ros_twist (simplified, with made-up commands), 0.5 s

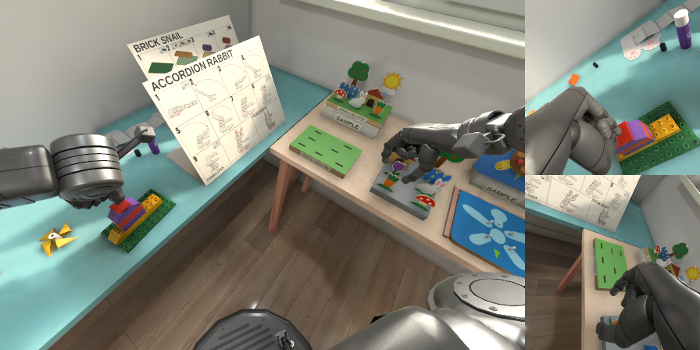R 300 -439 933, 0 1 -100, 100 0 0, 28, tips 15 17 124, 15 76 125, 6 44 74, -10 40 66, -21 39 60. L 485 152 849, 0 0 -100, -77 -64 1, 0, tips 21 -44 80, 17 -48 125, 6 -44 74, -10 -41 66, -22 -38 60. Base. Camera 139 -33 1272, 56 -28 -78, -38 -92 6

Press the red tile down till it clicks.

right_twist: {linear: {x: -0.002, y: 0.000, z: 0.001}, angular: {x: 0.00, y: 0.00, z: 0.00}}
right_gripper: {position: 0.028}
right_thumb: {thumb_x: 0.000, thumb_y: 0.000, thumb_z: 0.000}
right_index: {index_x: 0.000, index_y: 0.000, index_z: 0.000}
right_middle: {middle_x: 0.000, middle_y: 0.000, middle_z: 0.000}
right_ring: {ring_x: 0.000, ring_y: 0.000, ring_z: 0.000}
right_little: {little_x: 0.000, little_y: 0.000, little_z: 0.000}
left_twist: {linear: {x: -0.001, y: -0.001, z: -0.026}, angular: {x: 0.00, y: 0.00, z: 0.00}}
left_gripper: {position: 0.000}
left_thumb: {thumb_x: 0.000, thumb_y: 0.000, thumb_z: 0.000}
left_index: {index_x: 0.000, index_y: 0.000, index_z: 0.000}
left_middle: {middle_x: 0.000, middle_y: 0.000, middle_z: 0.000}
left_ring: {ring_x: 0.000, ring_y: 0.000, ring_z: 0.000}
left_little: {little_x: 0.000, little_y: 0.000, little_z: 0.000}
cmd_vel: {linear: {x: 0.000, y: 0.000}, angular: {z: 0.000}}
